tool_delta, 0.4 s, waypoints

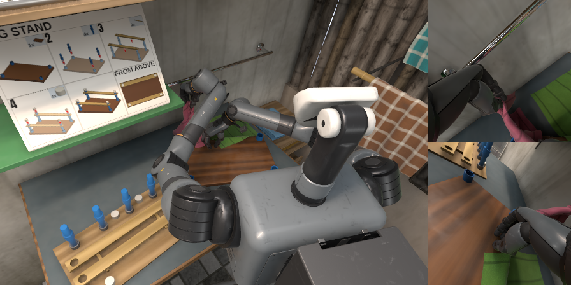R 53 895 866, 0 100 1, -98 0 -19, 11, tips 16 33 124, 25 59 125, 6 60 125, -14 60 121. L -48 741 963, -5 100 7, 54 8 -84, 0, tips 9 -33 122, 23 -39 120, 6 -48 125, -13 -48 121. Base. Camera 1730, 5 71 70, 100 -7 0

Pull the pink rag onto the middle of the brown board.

R504498520500501500499t507503500i500505501m500499500r500500500 L506494489500500500500t512473489i499509495m500509494r500500500 B500500500
